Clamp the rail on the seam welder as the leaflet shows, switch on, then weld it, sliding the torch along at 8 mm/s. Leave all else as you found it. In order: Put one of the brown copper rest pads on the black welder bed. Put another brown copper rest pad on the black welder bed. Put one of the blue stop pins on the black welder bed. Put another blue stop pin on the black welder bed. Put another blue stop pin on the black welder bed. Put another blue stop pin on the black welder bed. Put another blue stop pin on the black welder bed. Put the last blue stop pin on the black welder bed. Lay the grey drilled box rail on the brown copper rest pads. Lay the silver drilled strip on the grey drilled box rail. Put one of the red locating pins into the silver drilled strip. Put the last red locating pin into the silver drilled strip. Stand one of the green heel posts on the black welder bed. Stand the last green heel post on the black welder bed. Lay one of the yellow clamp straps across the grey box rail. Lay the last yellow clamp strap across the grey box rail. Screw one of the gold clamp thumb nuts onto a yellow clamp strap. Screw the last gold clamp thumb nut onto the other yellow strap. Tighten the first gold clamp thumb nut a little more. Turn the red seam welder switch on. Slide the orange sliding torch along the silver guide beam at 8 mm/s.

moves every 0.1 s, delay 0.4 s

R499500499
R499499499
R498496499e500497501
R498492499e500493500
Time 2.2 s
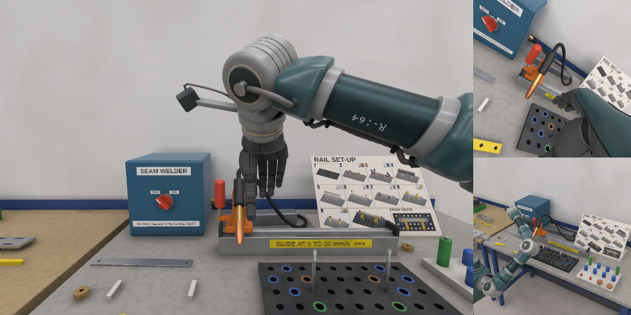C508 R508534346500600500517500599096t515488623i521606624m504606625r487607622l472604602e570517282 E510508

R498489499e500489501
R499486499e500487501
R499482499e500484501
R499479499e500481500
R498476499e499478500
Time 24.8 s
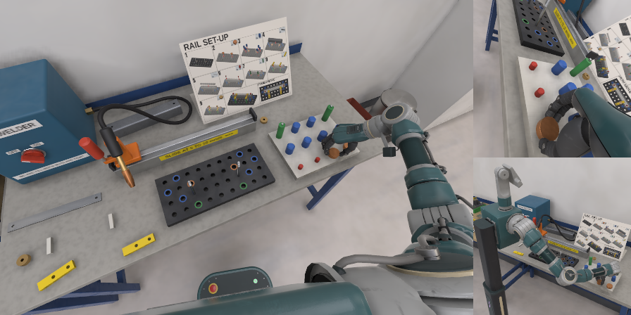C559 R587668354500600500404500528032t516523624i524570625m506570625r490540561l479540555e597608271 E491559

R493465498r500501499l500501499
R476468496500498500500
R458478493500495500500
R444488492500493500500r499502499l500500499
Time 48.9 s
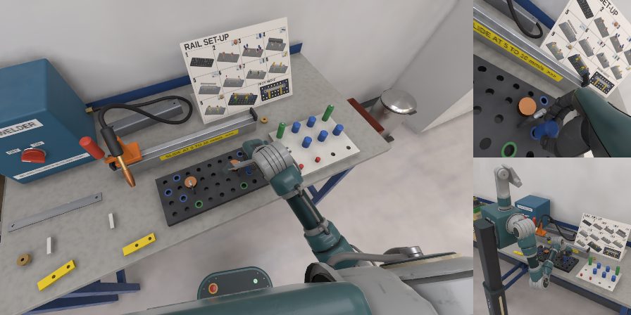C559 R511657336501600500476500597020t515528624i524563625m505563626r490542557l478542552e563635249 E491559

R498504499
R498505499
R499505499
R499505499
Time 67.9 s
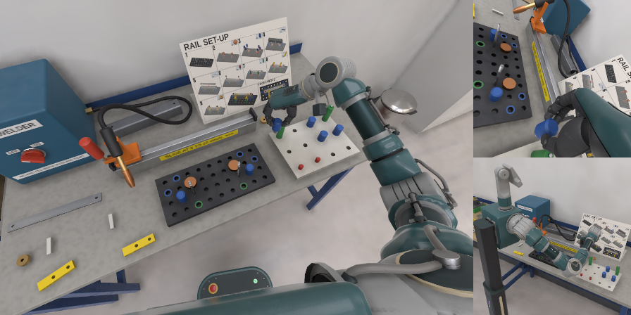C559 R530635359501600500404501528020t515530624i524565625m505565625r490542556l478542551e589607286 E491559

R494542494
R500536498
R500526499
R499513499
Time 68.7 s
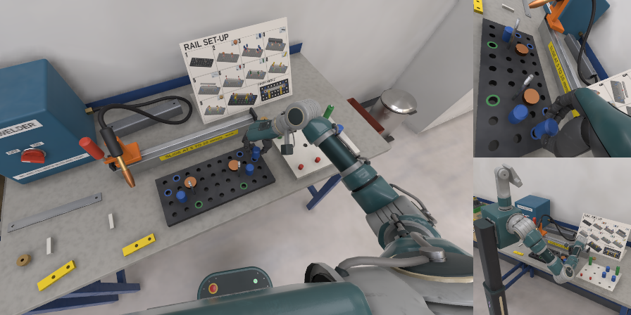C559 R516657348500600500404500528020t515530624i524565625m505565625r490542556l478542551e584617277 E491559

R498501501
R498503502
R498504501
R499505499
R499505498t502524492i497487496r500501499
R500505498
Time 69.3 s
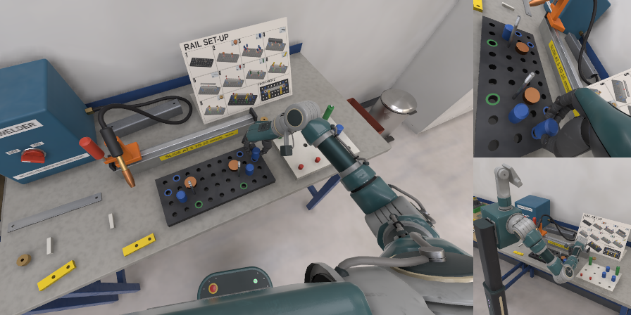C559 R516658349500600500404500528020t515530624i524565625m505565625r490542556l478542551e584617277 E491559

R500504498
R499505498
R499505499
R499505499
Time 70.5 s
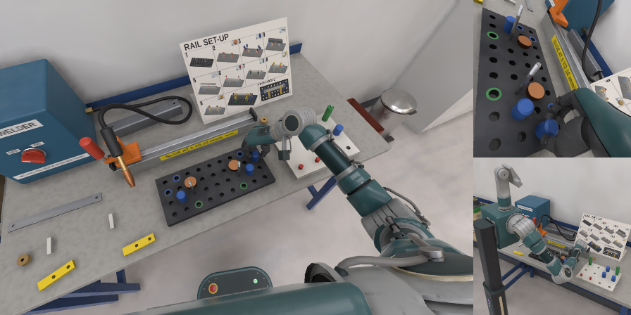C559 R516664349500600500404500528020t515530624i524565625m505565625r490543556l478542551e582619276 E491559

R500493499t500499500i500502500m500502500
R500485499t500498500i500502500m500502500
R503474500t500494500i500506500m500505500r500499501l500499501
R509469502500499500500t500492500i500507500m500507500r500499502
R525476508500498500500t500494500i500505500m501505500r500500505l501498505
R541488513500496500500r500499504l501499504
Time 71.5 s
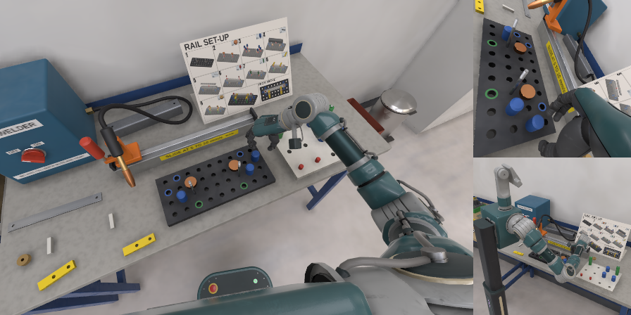C559 R523653351500600500404500527040t515520624i524574625m506574625r490542559l478540554e587615278 E491559

R551499517500496499500r500500501l500500501
R551499516500496500500r500500501
R552499516500496500500
R552499516500496499500
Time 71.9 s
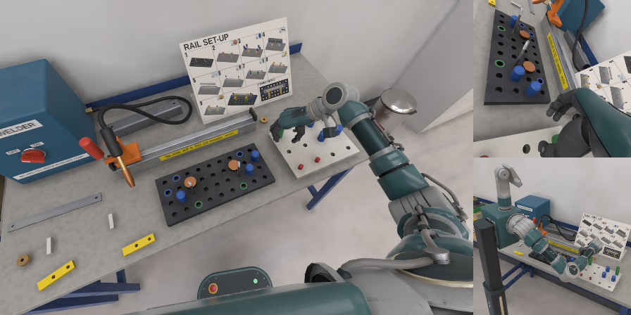C559 R544652358500600500402500521040t515519624i524574625m506574625r490540565l479539559e592609279 E491559

R549501516500496499500
R543505513500496500500
R527514508
R510522502500499499500
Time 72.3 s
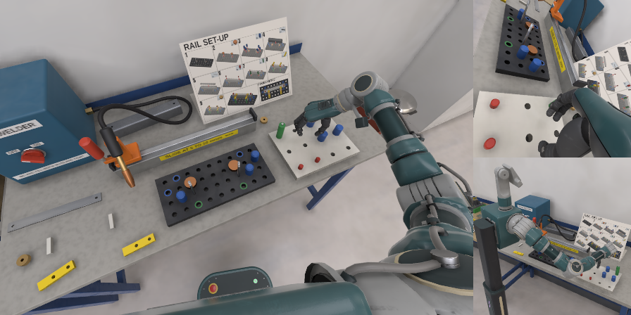C559 R564652366500600500401500515040t515519624i524574625m506574625r490540566l478539559e594603283 E491559

R500524498
R499519498
R499511498
hold
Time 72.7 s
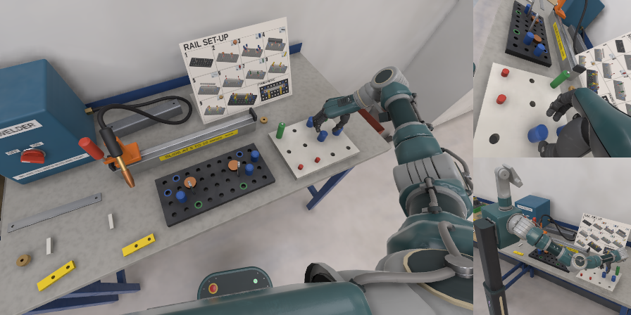C559 R579656371499600500401499511040t515519624i524574625m506574625r490540566l478539559e592598292 E491559

hold
hold
Rt500503500i500498500m500497500
Rt500505500i500495500m500495500
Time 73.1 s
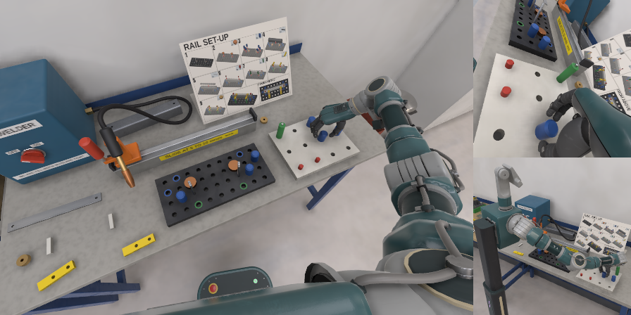C559 R579663371500600500401500511040t515519624i524574625m506574625r490540566l478539559e589599293 E491559

Rt500505500m500495500
Rt500505500i500495500m500495500
Rt500504500i500495500m500495500
Rt500504500i500495500m500495500
Rt500505500i500495500m500495500
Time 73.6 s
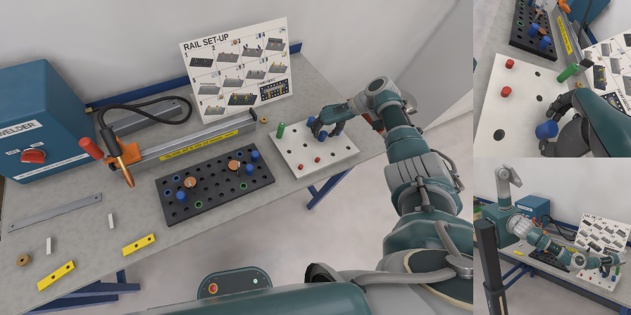C559 R579663371500600500401500511033t515523624i524571625m506571625r490540566l478539559e589599293 E491559

Rt500499500i500495500m500500499
Rt500505499i500498500m500497499
Rt501516496i499495498m500492497r500500498l501500498
Rt502521494i499493497m500490497r500500497
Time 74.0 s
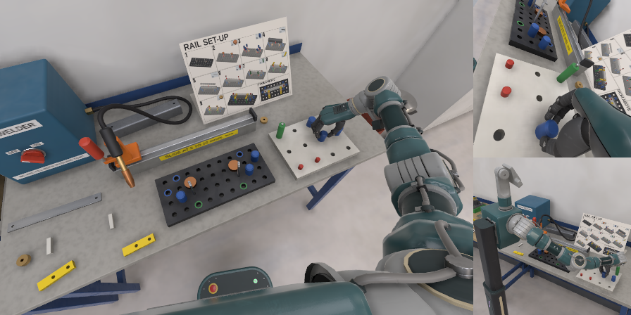C559 R579663371500600500401500511024t515527625i524565625m506566626r490540566l478539559e589599293 E491559

Rt502519494r500500497l501500497
Rt502519494i499492497m499490496r500500497
Rr500500497l500500498
Ri498492498r500500497l500500498
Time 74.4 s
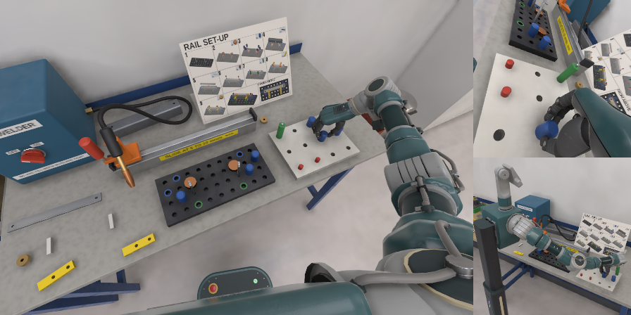C559 R579663371500600500401500511022t515528625i524564625m507565625r490540565l479539558e589599293 E491559

hold
Rr500501497l500501498
hold
R499495499r500501497l500501498
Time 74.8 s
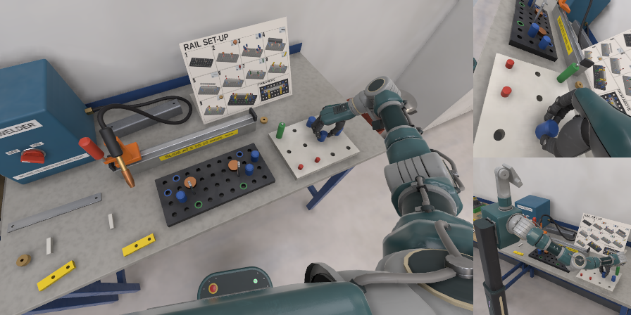C559 R579663371500600500401500511020t515529624i524563625m506565625r490540561l479539555e589599293 E491559

R499488499
R499479499t501519494i499491497m500489496r500501498l500501498
R499471498
R492467496500499500500r499501499l500501499
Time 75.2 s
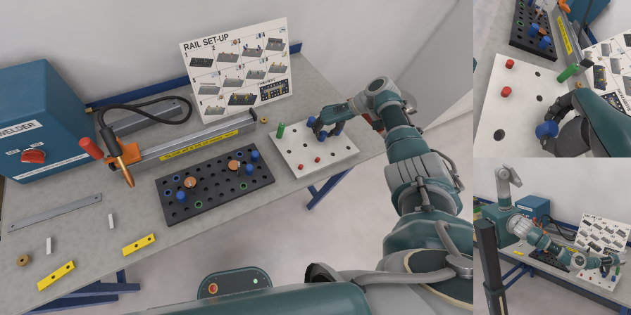C559 R579663371500600500401500511021t515529624i524563625m506565625r490541558l479540553e589599293 E491559

R479467494500498500500t501522493i498490497m500488495r499501500
R463475491500496500500t502524492i498489497m500487495
R452487489500494500500t502526491i498488496m500486494r500501500
R446496487500493500500
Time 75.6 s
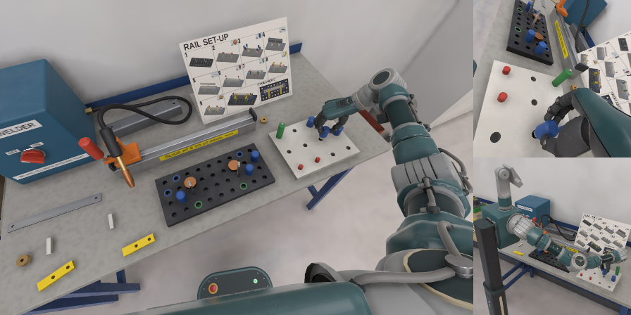C559 R579655370500600500401500511020t515529624i524563625m506565625r490542556l478541551e591598292 E491559

R444500487500493500500
R444499487500493500500
R445499487500493501500
R445499487500493501500
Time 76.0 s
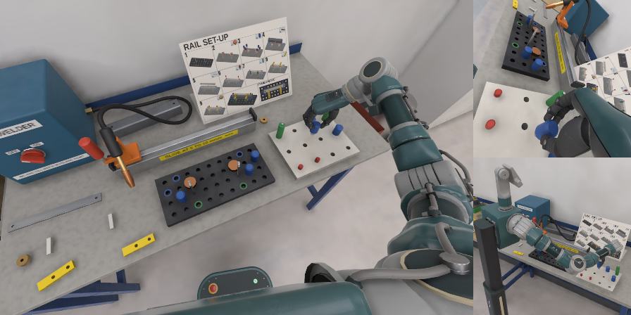C559 R564647367501600500400501505020t515529624i524563625m506565625r490543556l478542551e593600289 E491559

R445500487500493500500
R444499487500493500500
R444499487500493501500
R444499487500493501500
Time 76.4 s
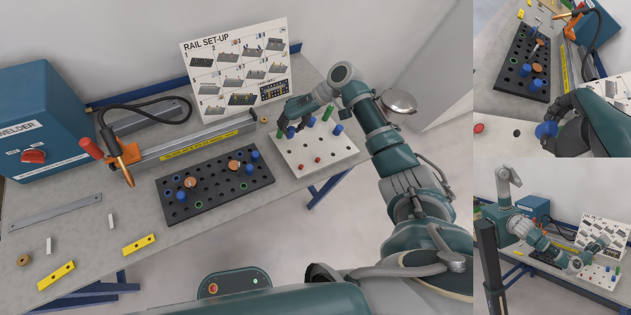C559 R543647362501600500400501495020t515529624i525562625m507565625r490543556l478542551e588605289 E491559

R445499487500493500500
R451505488500493500500
R463516491500495500500
R478524493500497500500
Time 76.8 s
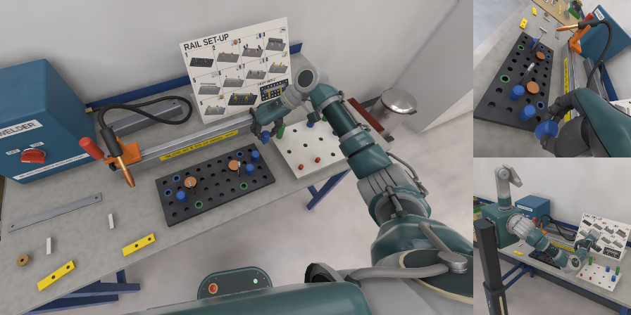C559 R521648358500600500401500485020t515529624i525562625m507565625r490543556l478542551e580609292 E491559

R490523496
R497516498
R500507499
R500501499
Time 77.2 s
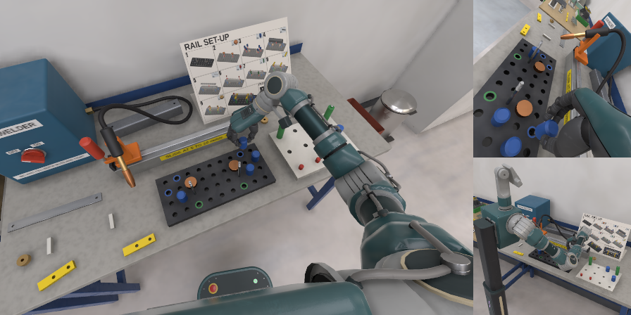C559 R504652354501600500403501477020t515529624i525562625m507565625r490543556l478542551e570612295 E491559

hold
hold
R499500499
R499502500
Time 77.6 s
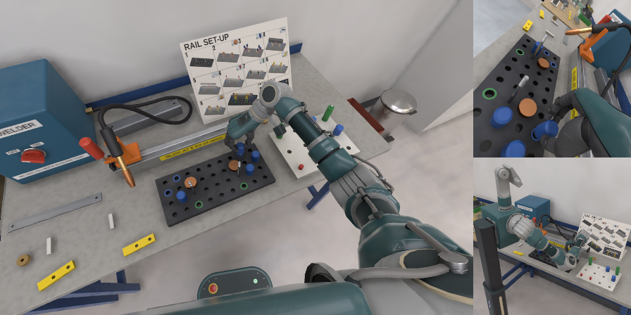C559 R502658353500600500403500476020t515529624i525562625m507565625r490543556l478542551e567614294 E491559

R499503500
R499503500
R499504499
R499504498
R500504498
R500504498t504526490i497489496
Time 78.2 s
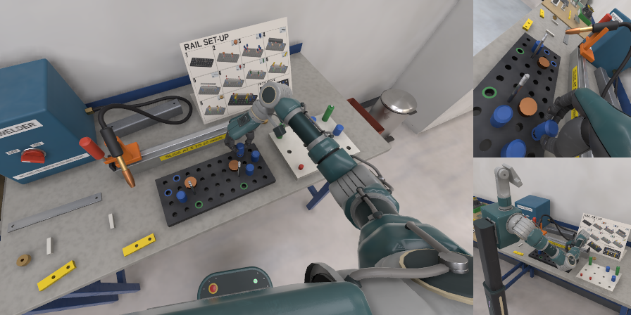C559 R503659354500600500403500477020t515529624i525562625m507565625r490543556l478542551e567615294 E491559

R499505498
R499505498
R499504499
R499504499t502525491i498487496
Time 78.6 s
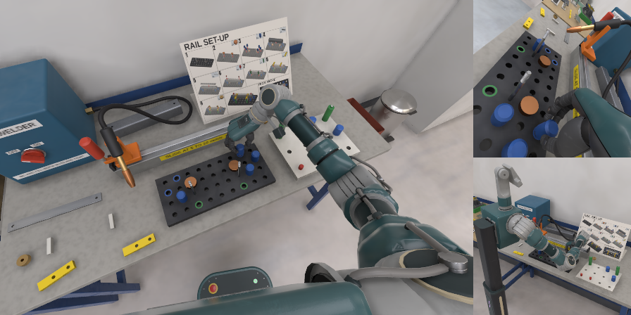C559 R503660354500600500403500477020t515529624i525562625m507565625r490543556l478542551e567615293 E491559

R499503499
hold
hold
Rt500513496i499494498m500493497
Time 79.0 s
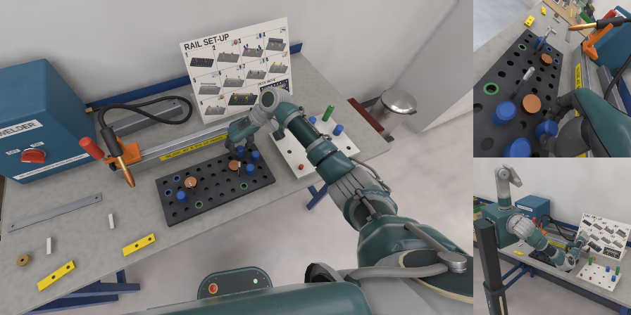C559 R503663354500600500403500477020t516529624i524563625m507565625r490543556l478542551e567615293 E491559

R499500498t500501500i499500500m500499500
R499499498t500499500i500501500m500501500
R500498499t500499500i500502500m500502500
R500492499t500499500i500502500m500502500
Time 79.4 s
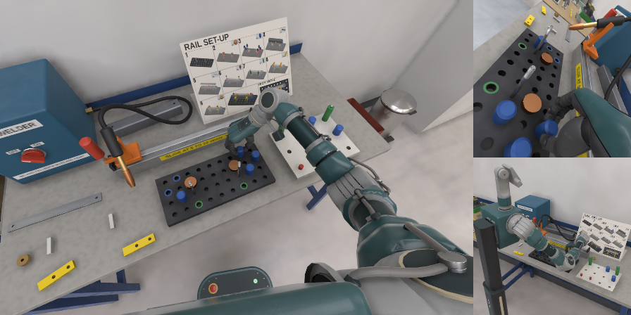C559 R502663354500600500403500477020t516529624i524563625m507565625r490543556l478542551e566616293 E491559

R499484499t500498500i500503500m500503500
R499471499t500493500i500508500m500508500r500499504l500499503
R501462500500501500500t499493500m500507500
R512458505500504500500t499496500m500504500r500498506l501498506
R524462511500509500500r500499505l500499503e520485505
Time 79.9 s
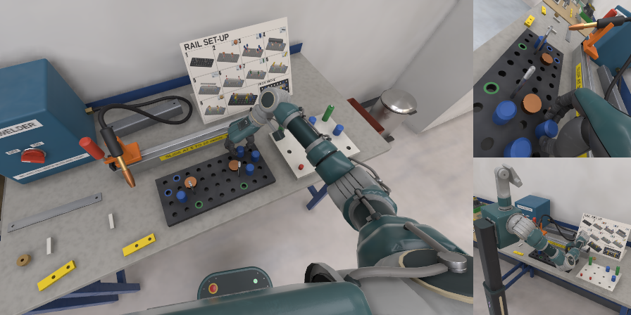C559 R503663354500600500403500477025t516526625i524566625m507567626r490543556l478542551e567615293 E491559

R538476518500514500500r500501503l500500503
R546490522500517500500r500500502l500500502
R550499524500518500500r500500502
R550499524500518500500r500499502
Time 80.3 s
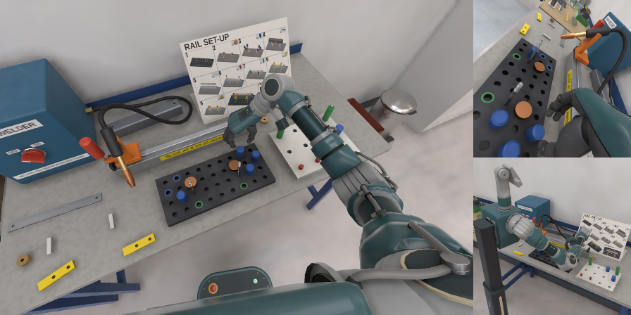C559 R504649355500600500402500478039t515520625i524573625m507575626r490541560l478540555e570612295 E491559

R550499524501519500500l501500501
R551499523501519499500r500499501
R551499523501519499500
R551498524500518500500l500499501
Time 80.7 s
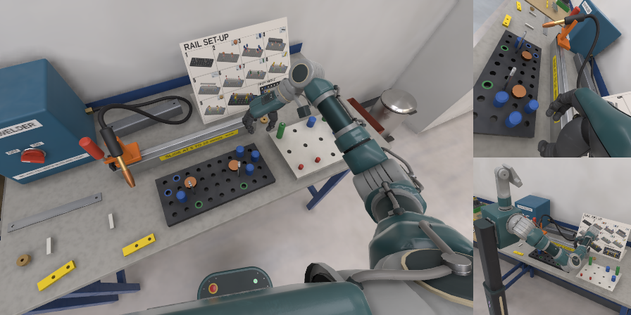C559 R521643363500600500400500500039t515520625i524573625m507575626r490541564l478540558e579608294 E491559

R550499524500518500500
R550499524501518499500
R549501523501518499500
R546505521501517500500
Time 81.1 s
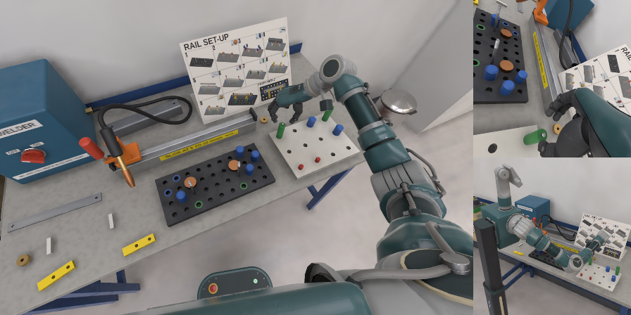C559 R542643373500600500403500525039t515520625i524573625m507575626r490540566l479540559e585605292 E491559

R533519515500513500500
R519533508501507499500
R506538502
R501533499501501499500
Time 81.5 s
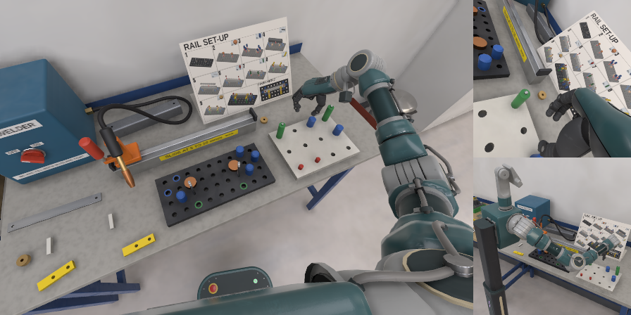C559 R562644383500600500413500549039t515520625i524573625m507575626r490540566l478539560e588601293 E491559

R499525498
R499520498
R499511499
hold
